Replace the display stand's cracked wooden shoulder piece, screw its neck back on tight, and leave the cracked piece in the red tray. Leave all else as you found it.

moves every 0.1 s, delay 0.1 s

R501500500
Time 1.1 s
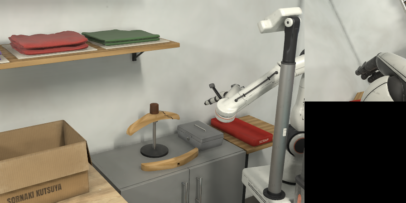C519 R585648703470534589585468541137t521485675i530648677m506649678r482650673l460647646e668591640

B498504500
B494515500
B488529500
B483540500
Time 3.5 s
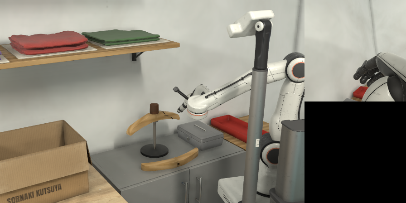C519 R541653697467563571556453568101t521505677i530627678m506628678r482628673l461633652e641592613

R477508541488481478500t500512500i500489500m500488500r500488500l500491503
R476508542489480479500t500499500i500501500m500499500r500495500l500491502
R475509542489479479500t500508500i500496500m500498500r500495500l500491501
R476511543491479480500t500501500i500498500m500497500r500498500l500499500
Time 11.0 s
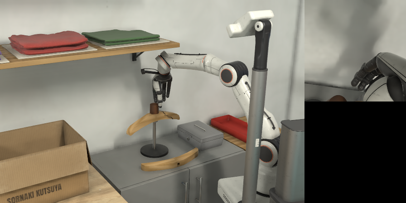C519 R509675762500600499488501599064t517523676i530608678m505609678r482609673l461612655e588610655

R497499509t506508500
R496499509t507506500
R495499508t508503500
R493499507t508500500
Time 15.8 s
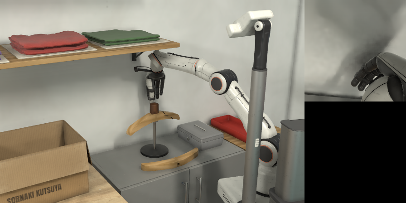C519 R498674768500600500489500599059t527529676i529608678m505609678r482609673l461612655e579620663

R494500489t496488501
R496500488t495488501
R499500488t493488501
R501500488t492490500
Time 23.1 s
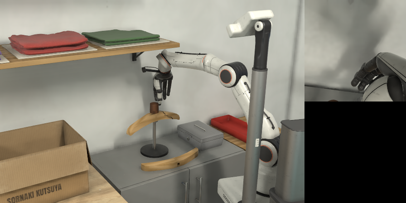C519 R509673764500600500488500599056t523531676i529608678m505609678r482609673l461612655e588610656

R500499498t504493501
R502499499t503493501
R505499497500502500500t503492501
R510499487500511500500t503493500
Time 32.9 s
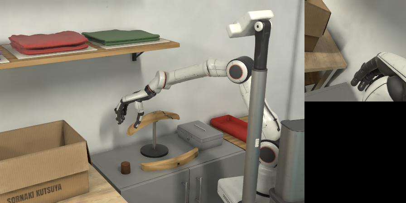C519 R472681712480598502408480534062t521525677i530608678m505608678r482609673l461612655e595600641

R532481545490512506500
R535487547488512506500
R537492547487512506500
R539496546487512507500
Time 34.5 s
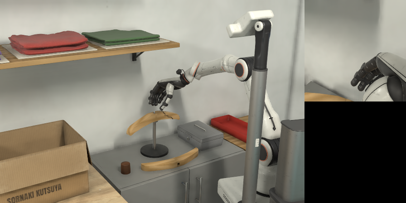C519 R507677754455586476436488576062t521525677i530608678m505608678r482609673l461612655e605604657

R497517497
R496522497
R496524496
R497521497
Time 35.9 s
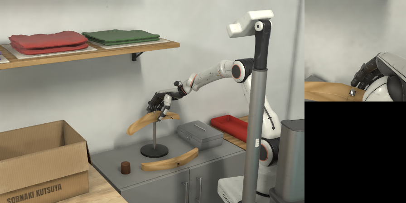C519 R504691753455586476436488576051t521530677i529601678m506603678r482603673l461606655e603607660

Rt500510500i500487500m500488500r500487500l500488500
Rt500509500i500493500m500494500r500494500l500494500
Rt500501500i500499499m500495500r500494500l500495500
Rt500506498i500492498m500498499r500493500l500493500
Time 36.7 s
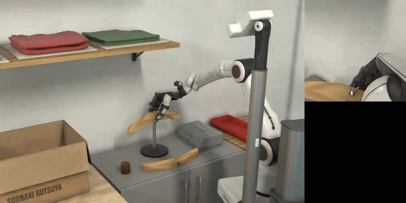C519 R504691753455586476436488576028t522540676i530590679m506589677r482588673l460587655e603607660

R501493499m500491497
R501487499l500498499
R502482499t502535488i499477492l500498499
R502479499t502533489i499478493m500492497r500496499
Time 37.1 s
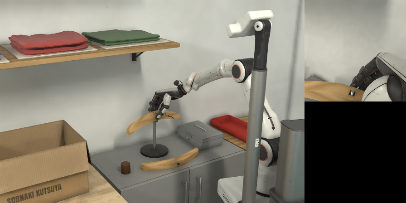C519 R504689753455586476436488576028t522540676i530590679m506589677r482587673l461586655e603606659

R502480499t502532489r500497499l500499500
R501478499t502530490i499479494m501493498
R501476499t501529491i499480494
R502474499t501528491m501494498
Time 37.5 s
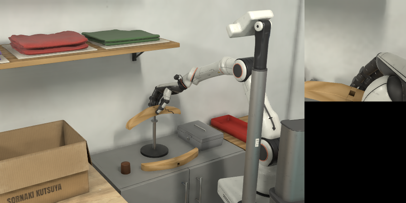C519 R504680753455586476436488576028t522540676i530590679m506589678r482587673l461586655e604604657

R502474500t501527492i499481494
R502477501t501526492i500482494m500495498
R502484500t501525492i500483494r500498499
R501492499t501525493
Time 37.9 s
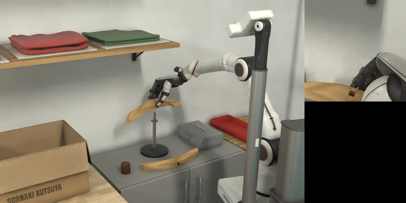C519 R504671753455586476436488576028t522540677i530589679m506589678r482587673l461586655e605603656

R501496499i499484495
Rt501529491i499483495
Rt501530490i499482494m500495498
R502498500500501500500
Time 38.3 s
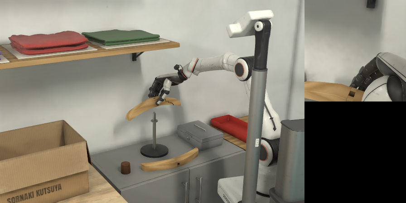C519 R504670753455586476436488576028t522539677i530589679m506588678r482587672l461586655e605603656

R507495503499505500500t501529491
R513491508499510501500
R525487516500517501500
R536485521500523500500
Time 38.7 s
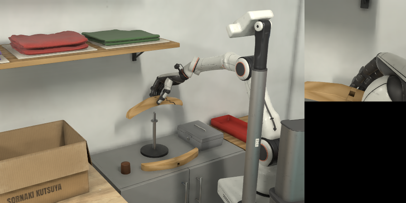C519 R508668756452585480445488583028t522539677i530589679m506588678r482587672l461586655e608601652

R546488523500527500500
R550493522500527499500
R554500521499526499500
R556505519499524498500
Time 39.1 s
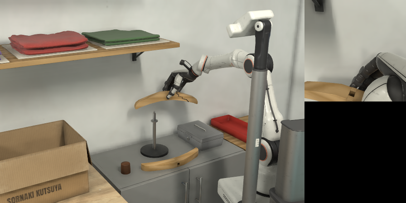C519 R527664767447585499481489598028t522539677i530589679m506588678r482587672l461586655e614596642

R555510515500521497500
R555513514500520497500
R554516513500518497500
R554518513499517497500
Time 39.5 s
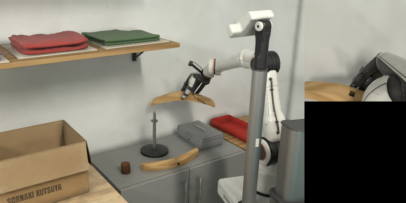C519 R551670775450585515513490599028t522539677i530589679m506588678r482587672l461586655e618594638

R555520512499517498500
R554520512500516498500
R554521513499516497500
R553522514499516498500
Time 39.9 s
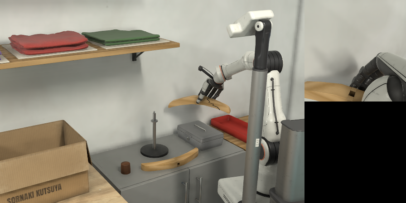C519 R575679781456586525536491593028t522539677i530589679m506588678r482587672l461586655e620594639

R552523515499516499500
R552523516500516499500
R550522519500516499500
R549524521500517499500
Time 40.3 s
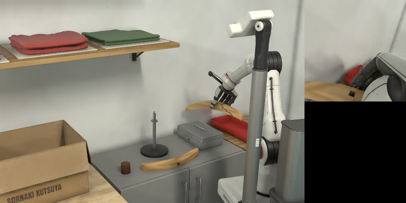C519 R597689788463587533557493582028t522539677i530589679m506588678r482587672l461586655e621596646

R547524523501517499500
R545524525502517499500
R541523527503516499500
R534522526503515499500
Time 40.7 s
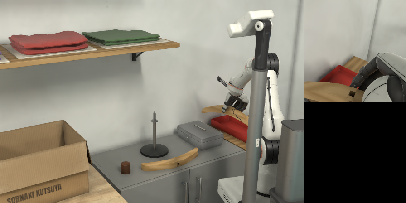C519 R617701799472586542575493566028t522539677i530589679m506588678r482587672l461586655e622602658

R525517520502512499500
R515510513502508499500
R507503506
R503500501
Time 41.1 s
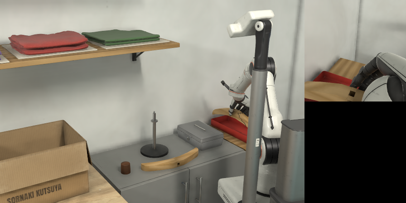C519 R627708808478585547583491554028t522539677i530589679m506588678r482587672l461586655e622607666

R501498499500501499500
R500498499500501499500
hold
R500499499
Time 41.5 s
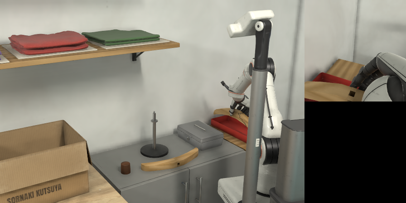C519 R627708808479585548584490553028t522539677i530589679m506588678r482587672l461586655e622607666

hold
R501499499
R505500501
R510502504
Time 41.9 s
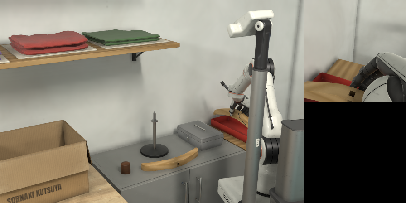C519 R628708808480585548584490553028t522539677i530589679m506588678r482587672l461586655e622607667

R517505509
R522508513
R524512513
R520516510
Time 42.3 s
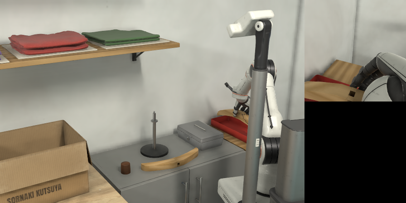C519 R636713813479586547584491554028t522539677i530589679m506588678r482587672l461586655e625611672

R513520506501500500500
R505522502
R502522499t500530490r501498500
R500519499
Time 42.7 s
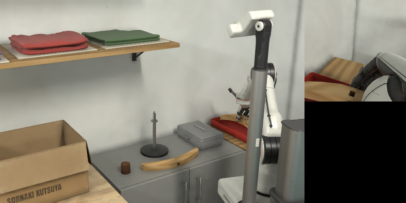C519 R640723815479585548584490554028t522540676i530589679m506588678r482587673l461586655e627616677

R500514499
R500509498
R500504498
R500502499r500496499
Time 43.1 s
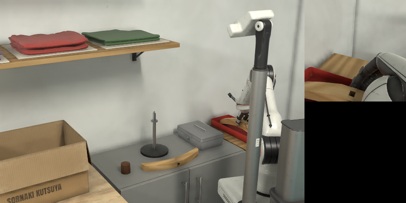C519 R640728815479585548584490554028t521540676i530589679m506589678r483587673l460586655e627618680

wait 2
R500499498
hold
R500500499t500522494i499486496m500496499r500497499
Rt500508499i500495499m500499500r500499500l500499500
R500499499t500499500i500501500m500501500r500501500l500501500
Rt500499500i500501500m500501500r500502500l500502500
Rt500499500i500502500m500502500r500502500l500503500
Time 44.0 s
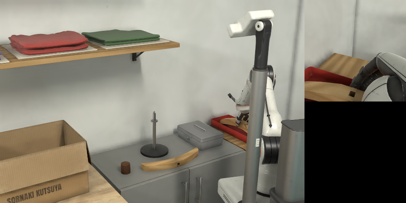C519 R640729815479585548584490554032t522537677i530591679m505590678r482588673l460587655e627619680

Rt500498500i500502500m500503500r500503500l500503500
Rt500495500i500507500m500506500r500507500l500507500
Rt500491499i500512499m500511500r500512499l500513500
Rt500488500i500515499m500515500r500517500l500516501
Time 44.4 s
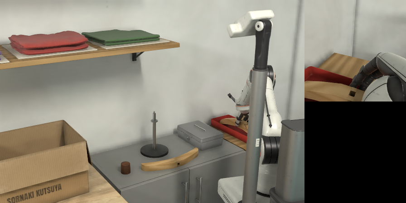C519 R640729815479585548584490554044t521532677i530598679m505597678r482596673l461596655e627619680

Rt500492500r500513500l500516500
Ri500505500
hold
hold
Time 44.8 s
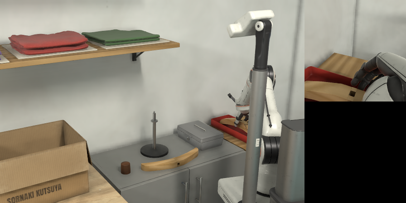C519 R640729815479585548584490554063t521524677i530608678m505608678r482609673l461612655e627619680

hold
Rt500501500
hold
R500497499
R501493498
R501488497
R502480495
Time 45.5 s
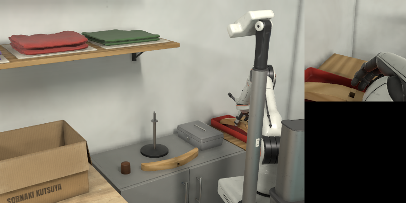C519 R640726815479585548584490554062t521525677i530608678m505608678r482609673l461612655e627617679

R501473494
R498469491499498499500
R493470487497495498500
R483473480495490497500
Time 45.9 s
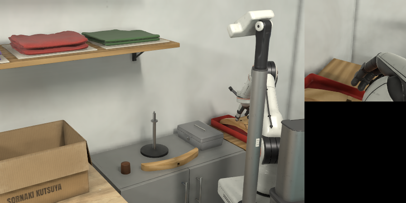C519 R639714811479586546582490556062t521525677i530608678m505608678r482609673l461612655e627611671

R473478473492485495500
R467485468491482494500
R465492466491481495500
R465497466491481497500
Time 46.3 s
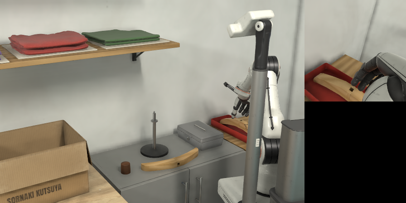C519 R626707798478593531565491575062t521525677i530608678m505608678r482609673l461612655e625603660

R464499464492481498500
R462501463493480498500
R460501463494479499500
R460501463494479499500
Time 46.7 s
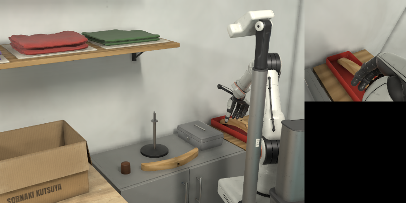C519 R609708782475596515541497591062t521525677i530608678m505608678r482609673l461612655e623598650

R460501463496480500500
R460500462497480500500
R460500462498479500500
R460500462499479501500
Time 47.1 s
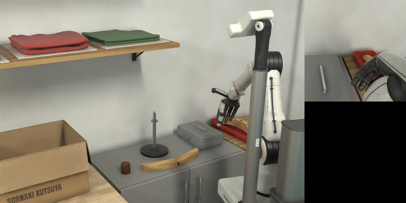C519 R592708765475597504511499599062t521525677i530608678m505608678r482609673l461612655e622595642

R461500462500479502500
R461501461501479502500
R462502461502479502500
R463505461502479502500
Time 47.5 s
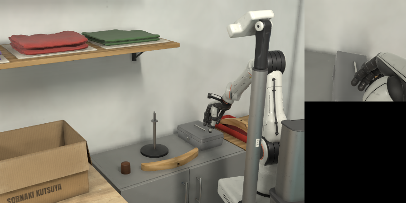C519 R575709749475597498480497598062t521525677i530608678m505608678r482609673l461612655e622593634

R463508461502480503500
R463512462502480504500
R463515462502481504500
R465520463501482505500
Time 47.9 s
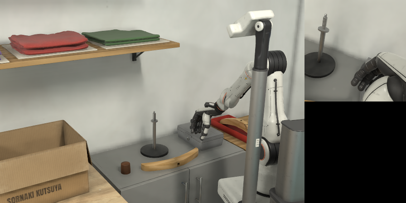C519 R559714732474596495453492588062t521525677i530608678m505608678r482609673l461612655e620592632

R466524464500483506500
R471524470500486506500
R479519479500491505500
R489511488500495504500
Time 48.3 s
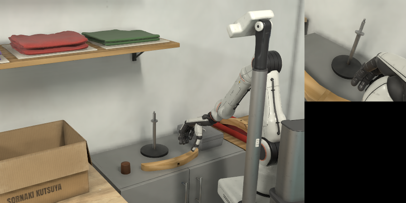C519 R546724720470595491436487576062t521525677i530608678m505608678r482609673l461612655e617594638

R496504495
R500501498
R501500499499500501500
hold
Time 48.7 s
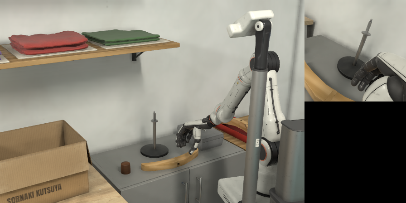C519 R544725718468594490435486575062t521525677i530608678m505608678r482609673l461612655e616595639

hold
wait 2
R500499499
hold
hold
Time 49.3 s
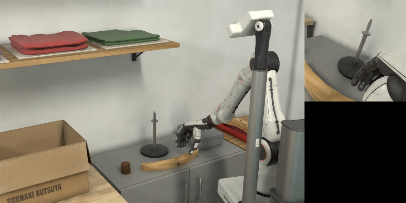C519 R544725718468594490435486575062t521525677i530608678m505608678r482609673l461612655e616595639

R500499500
hold
hold
R500504499
R500510499
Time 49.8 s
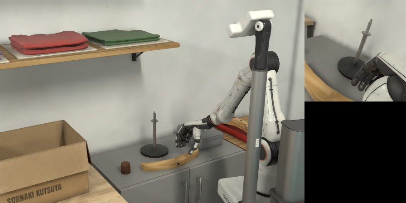C519 R544725718468594490435486575062t521525677i530608678m505608678r482609673l461612655e616595640

R498517500
R497522500500499500500
R498523500
R499520500
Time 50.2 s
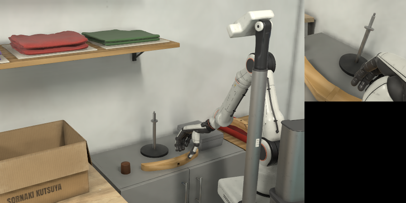C519 R543734718469594489434487574062t521525677i530608678m505608678r482609673l461612655e612598647

R500514500
R500509499
R501504499
hold
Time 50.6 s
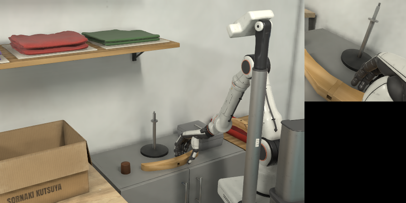C519 R542740719468594489434487574062t521525677i530608678m505608678r482609673l461612655e611600651

hold
Rt500505500i500495500m500495500r500494500l500495500
Rt500511500i500489500m500489500r500489500l500490500
Rt500512500i500488500m500488500r500487500l500489500
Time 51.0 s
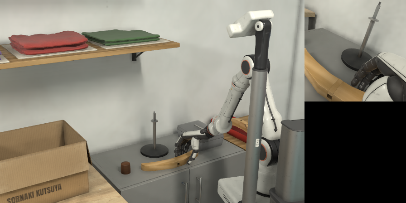C519 R542740719468594489434487574052t521530677i530603678m505603678r482603673l461606655e611600651

Rt500511500i500487500m500488500r500487500l500488500
Rt500510500i500493500m500494500r500494500l500489500
Rt501510497i499495498m500498498r500497499l500496500
Rt502526492i499490496m501497497r500496499
